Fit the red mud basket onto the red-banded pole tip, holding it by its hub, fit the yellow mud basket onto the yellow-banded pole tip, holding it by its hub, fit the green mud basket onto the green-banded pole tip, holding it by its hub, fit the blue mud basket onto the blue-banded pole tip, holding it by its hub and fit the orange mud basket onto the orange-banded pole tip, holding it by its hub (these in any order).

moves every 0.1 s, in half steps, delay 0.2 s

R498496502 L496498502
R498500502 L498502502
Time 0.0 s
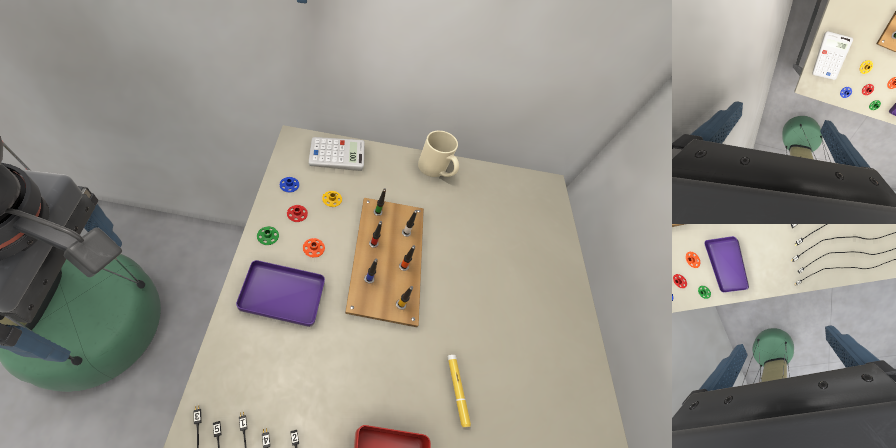C557 R445592286500600500492500400110e361555194 L493595466500600500492500400110e407483392

R496510502e509518505 L498510502e514530502
R496524502e509532505 L498524504e512544503
R498536502e511544505 L496538504e512556503
R500544504e511550505 L498546502e514562502
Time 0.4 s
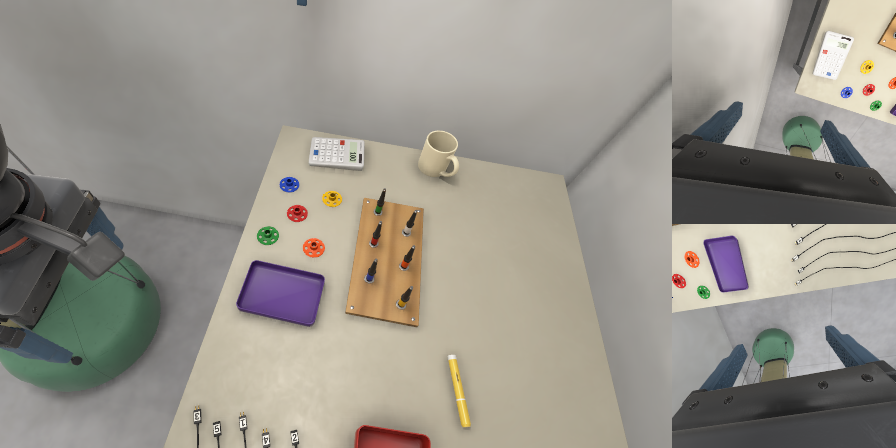C557 R445595286500600500492500400110e361556194 L493597466500600500492500400110e407484392

R498550504e509552505 L498552502e516564502
R496546502e508550503 L498548502e514562500
R496540502e508548503 L496540502e512560501
R496538502e509548505 L496538502e512560501
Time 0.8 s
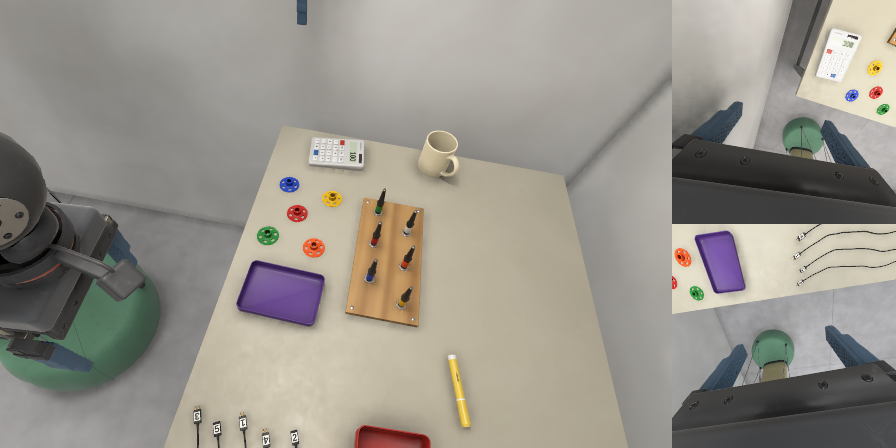C557 R446605286500600500492500400110e361565194 L493608466500600500492500400110e408493392

R496538502e509548505 L496538502e512560501
R498540502e509548505 L498542502e514560502
R498540502e511548505 L498542502e514560502
R498536504e511546505 L498538502e512558503
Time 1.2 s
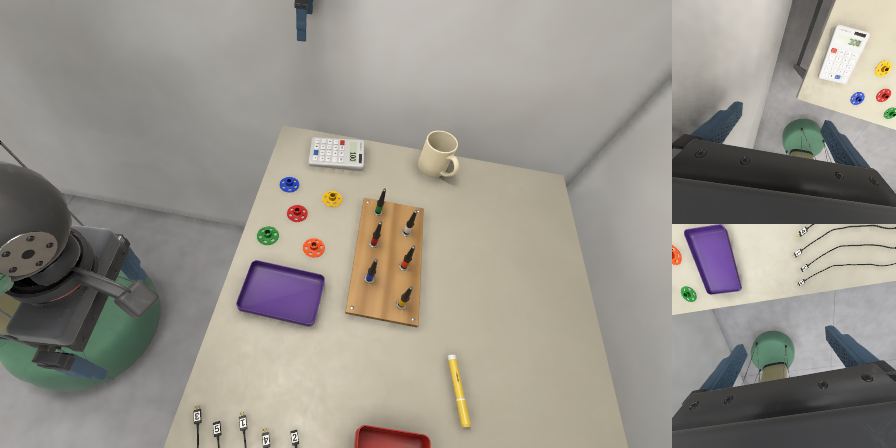C557 R445614286500600500492500400110e361575194 L493617466500600500492500400110e408502392

R498538504e509548505 L498540502e512560501
R498538502e509546505 L498540502e512558503
R498538502e509546505 L498540502e512558503
R498532502e509546505 L496534504e510556501
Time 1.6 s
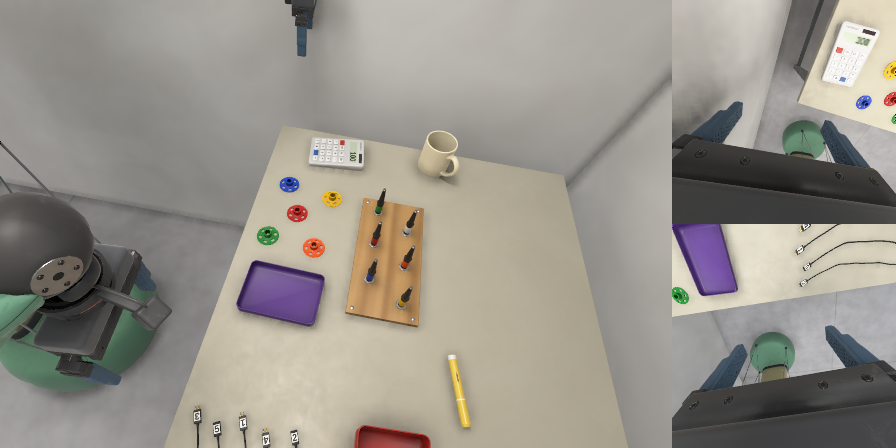C557 R445623286500600500492500400110e361584194 L493626466500600500492500400110e408512392

R498520502e509538505 L496522502e508548501
R496508502 Le508532501
L498498502
hold
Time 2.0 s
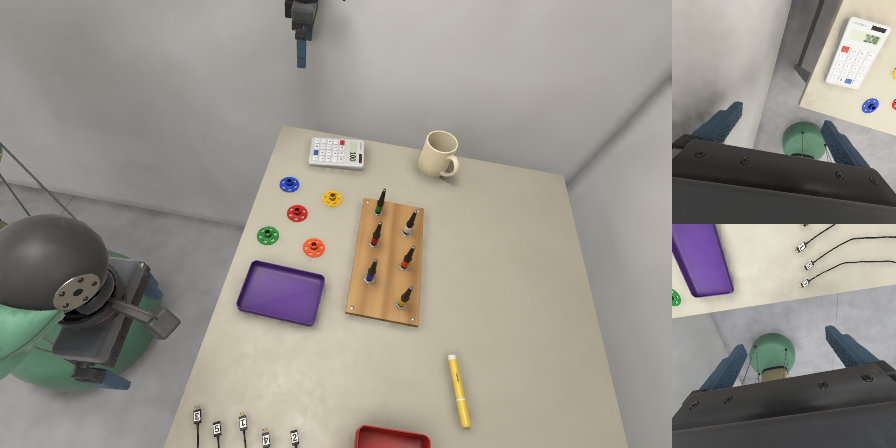C557 R445630286500600500492500400110e361592194 L493633466500600500492500400110e407520392

hold
hold
R503502512500500500460
R509506523500500500460
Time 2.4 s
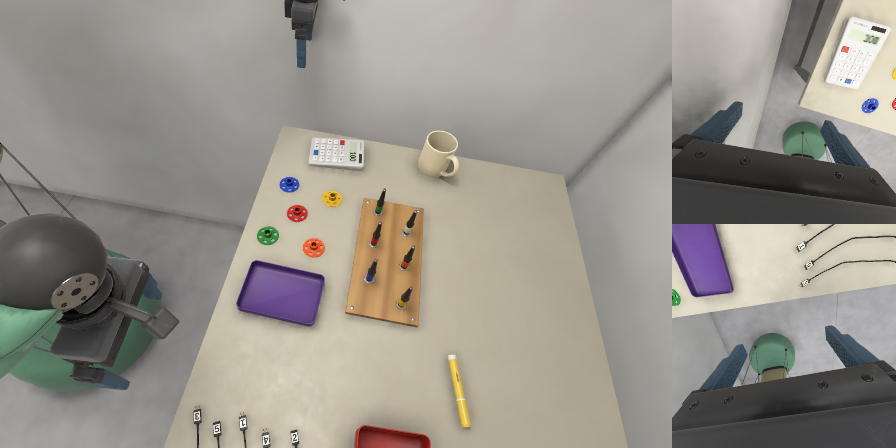C557 R445630286500600500492500400110e361593194 L493633466500600500492500400110e407520392

R517512544500500500460
R525518564500500500460
R533524581500500500460
R538530592500500498476
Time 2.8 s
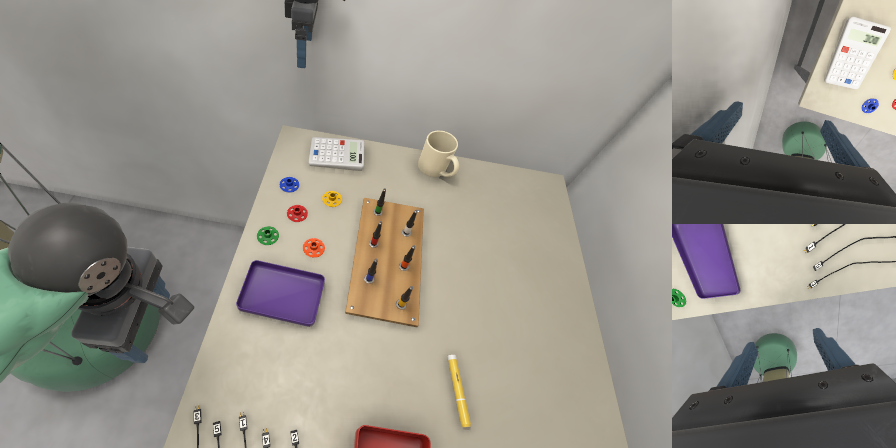C557 R448632292499600500492500400067e365593197 L493633466500600500492500400110e407520392

R539534596e583510565
R539536596 L496498502
R539534596
R539538596
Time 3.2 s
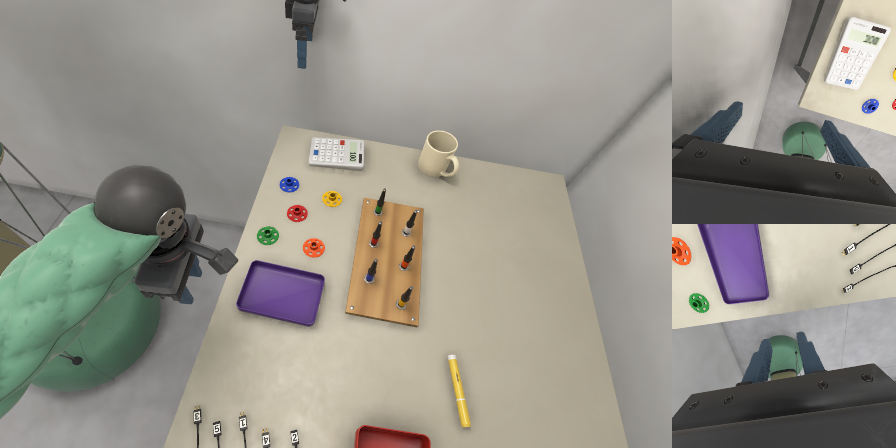C557 R457639311500600500492500400036e381595208 L493633466500600500492500400110e407520392

R541540596
R538542594
R538544592
R538548592
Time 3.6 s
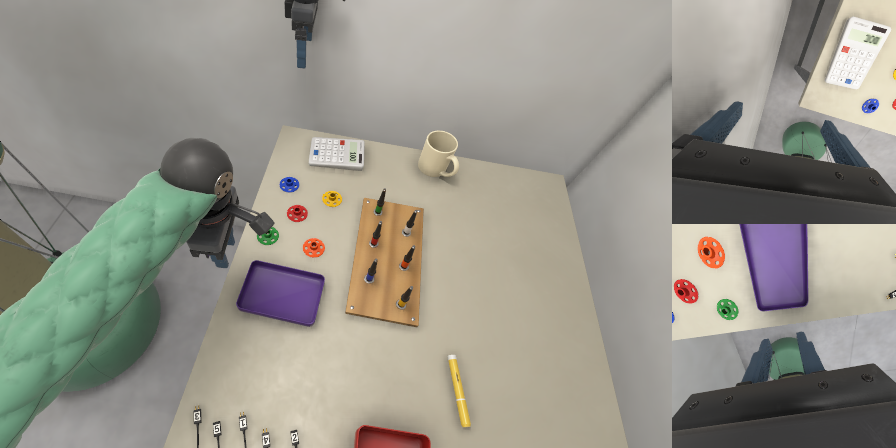C557 R465648331500600500492500400036e397599223 L493633466500600500492500400110e407520392

R535550587
R533556583e549532581
R528558569e540528570
R520556552e528534555
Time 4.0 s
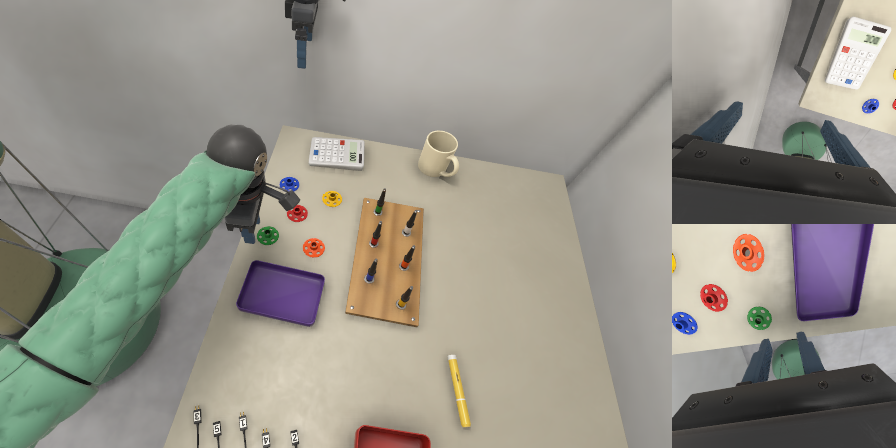C557 R474659350500600500492500400036e409604239 L493633466500600500492500400110e407520391

R511544529
R505526513
R500512504
hold
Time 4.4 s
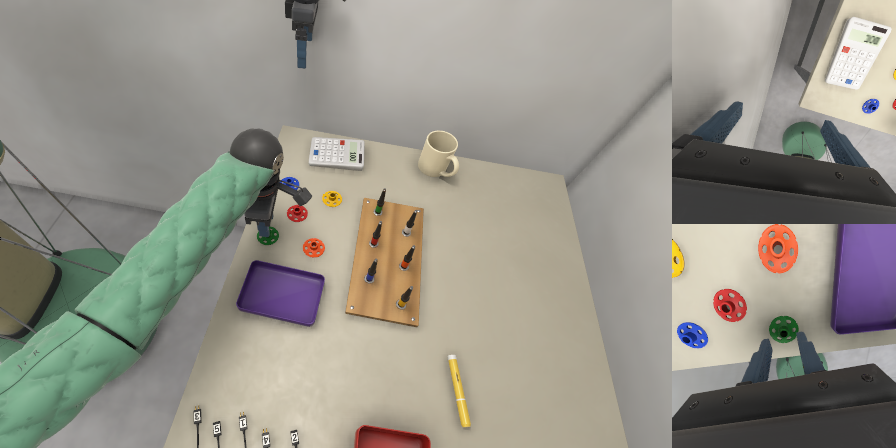C557 R478670360500600500492500400036e414609250 L493633467500600500492500400110e407520391

hold
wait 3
R496496500
R496494500
hold
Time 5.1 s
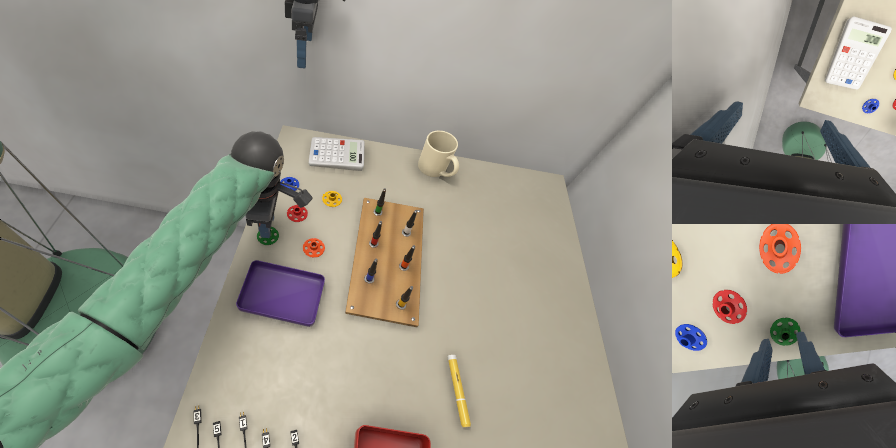C557 R478671360500600500492500400036e415610251 L493633467500600500492500400110e407520391

hold
hold
R498506500
R496514500
R496524500
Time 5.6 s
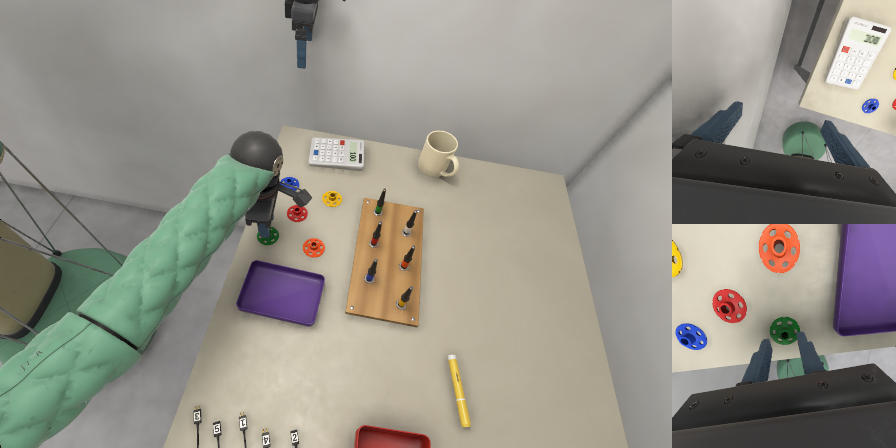C557 R478671360500600500492500400036e414610250 L493633466500600500492500400110e407520391

R498526500
R498522500
R498512500
R498504500
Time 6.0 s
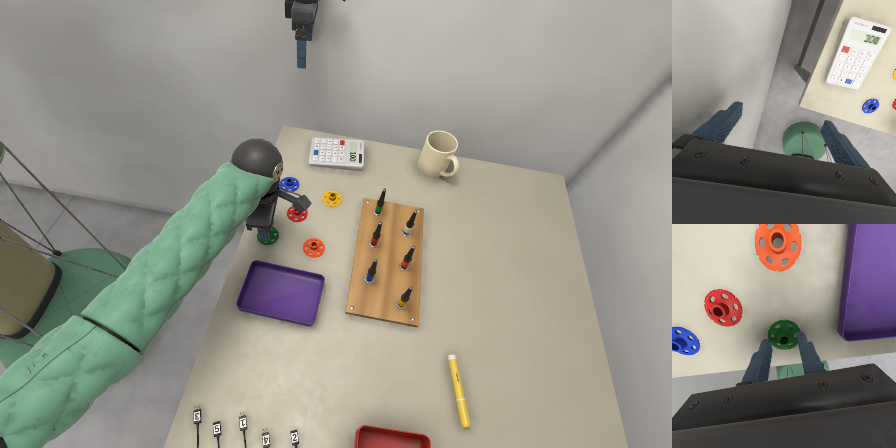C557 R478676360500600500492500400036e414613251 L493633466500600500492500400110e407520391

hold
R496498500500500500464
hold
R498498502
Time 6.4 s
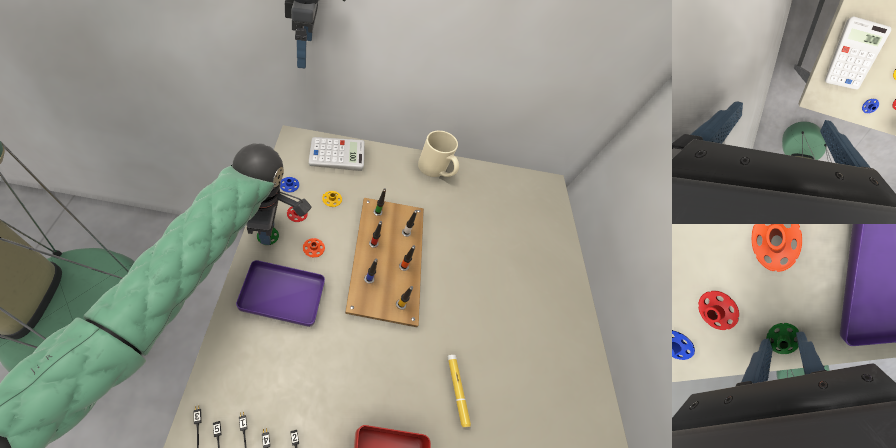C557 R478678359500600500492500400036e414614250 L493633467500600500492500400110e407520391

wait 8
R498498502
hold
hold
hold
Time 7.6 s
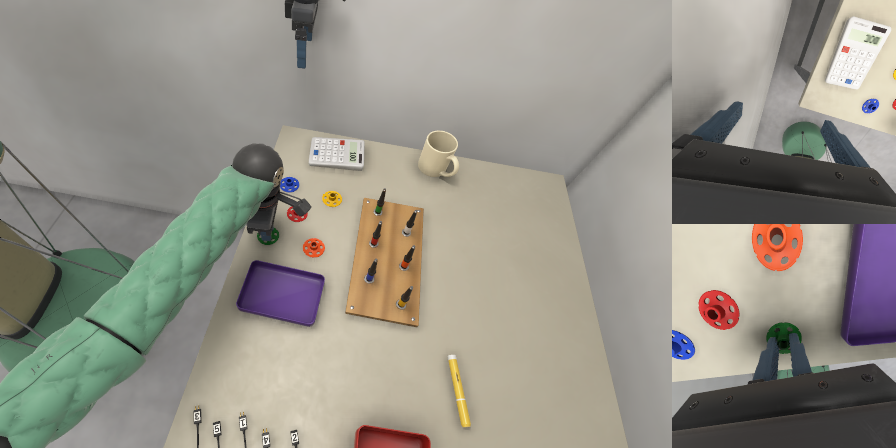C557 R478678360500600500492500400017e414614251 L493633466500600500492500400110e407520391

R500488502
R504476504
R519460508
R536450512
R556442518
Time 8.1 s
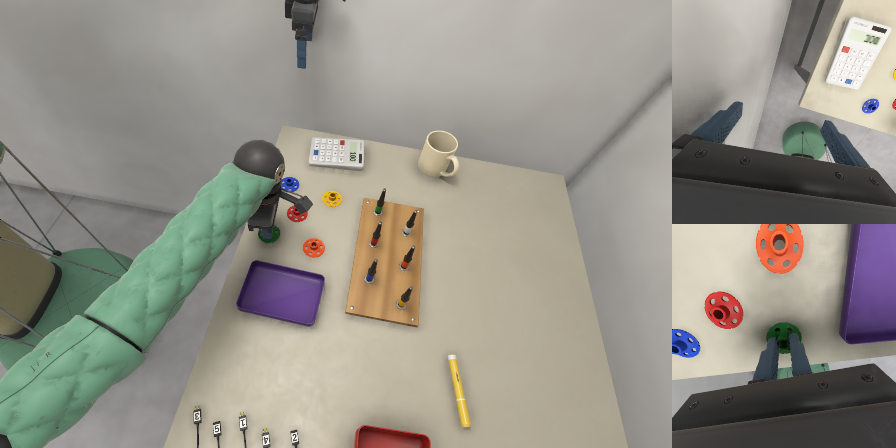C557 R479675360500600500492500400017e414613251 L493633466500600500492500400110e407520391

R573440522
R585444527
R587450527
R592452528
